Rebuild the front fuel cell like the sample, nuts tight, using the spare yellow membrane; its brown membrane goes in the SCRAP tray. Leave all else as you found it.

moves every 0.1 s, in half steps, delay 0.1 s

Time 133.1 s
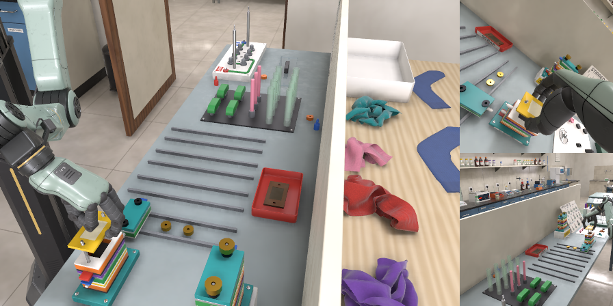C536 R431645385501600498597499476050t520520649i531589650m508590650r487552567e387624466

R500502498
R500500498500502500500
hold
hold
R500516502
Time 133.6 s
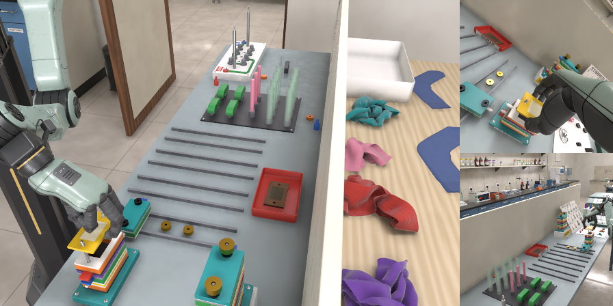C536 R430646385501600498597499475050t520520649i531589650m508589650r487552567e387624466

R500534502
R500542500
R500538498
R500532500
R500524502
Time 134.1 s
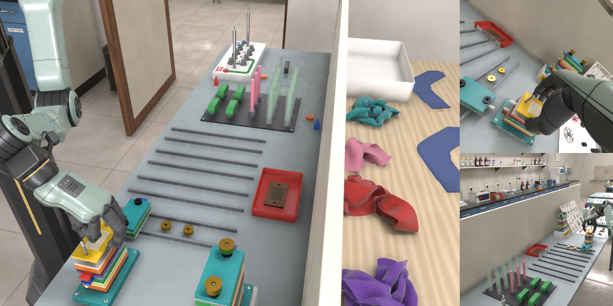C536 R430654385501600498597499475050t520520649i531589650m508589650r487552567e386625469

R500512500
hold
R500500500
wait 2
Rt500520496i499490498m500490497
Rt500507499i500497499m500497499
Rt500499500i500501500m500501500
hold
